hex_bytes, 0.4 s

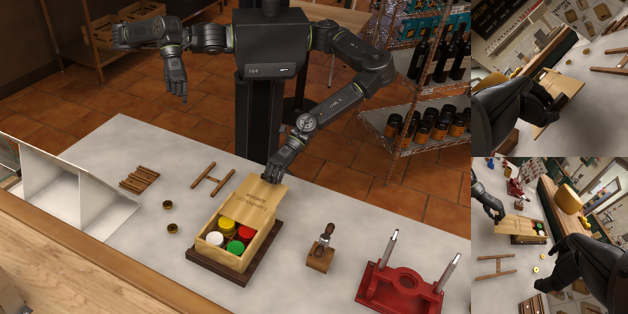R -157 610 1019, 0 100 0, 27 0 -96, 35, tips 12 7 105, 13 71 106, 6 37 62, -8 34 56, -18 33 50. L 119 845 910, -22 95 -22, 66 31 69, 11, tips 12 -26 104, 17 -51 105, 4 -49 105, -10 -45 103, -23 -46 92. Base. Camera 1712, 0 64 77, 100 -1 0

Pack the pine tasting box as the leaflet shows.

80080080080080080092E8008008008008008008008008008008008008008008007204EB90E800800800FFF800800800800800800800800800800800800800800800800800800
